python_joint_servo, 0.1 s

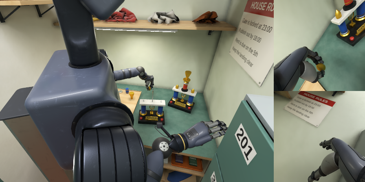R joints -11 13 -38 128 -70 -45 63, 469 -83 1138, 84 -2 -54, 54 -2 84, 96, tips 15 -12 123, 21 106 124, 4 106 125, -13 107 122, -28 104 102. L joints -5 51 9 84 36 -54 25, 471 590 951, 0 0 -100, -86 -50 0, 17, tips 14 -30 124, 24 -61 126, 6 -62 125, -10 -43 56, -22 -42 51. Torso joints 879. Base. Camera 78 -361 1602, 24 80 -55, 96 -29 -1
right.servo_j([-0.186, 0.223, -0.668, 2.238, -1.225, -0.784, 1.104])
right.gripper.move(0.096)
right.move_thumb(0.015, -0.012, 0.123)
right.move_index(0.021, 0.106, 0.124)
right.move_middle(0.004, 0.106, 0.125)
right.move_ring(-0.013, 0.107, 0.122)
right.move_little(-0.028, 0.104, 0.102)
left.servo_j([-0.090, 0.882, 0.152, 1.468, 0.627, -0.934, 0.442])
left.gripper.move(0.017)
left.move_thumb(0.014, -0.030, 0.124)
left.move_index(0.024, -0.061, 0.126)
left.move_middle(0.006, -0.062, 0.125)
left.move_ring(-0.010, -0.043, 0.056)
left.move_little(-0.022, -0.042, 0.051)
torso.move(0.879)
base.move(0.000, 0.000, 0.000)

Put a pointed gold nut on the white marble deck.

right.servo_j([-0.187, 0.223, -0.668, 2.239, -1.226, -0.784, 1.105])
left.servo_j([-0.067, 0.915, 0.107, 1.464, 0.761, -0.888, 0.284])
left.gripper.move(0.002)
left.move_thumb(0.017, -0.050, 0.117)
left.move_index(0.022, -0.050, 0.122)
left.move_middle(0.006, -0.053, 0.121)
left.move_ring(-0.011, -0.043, 0.056)
left.move_little(-0.021, -0.041, 0.052)
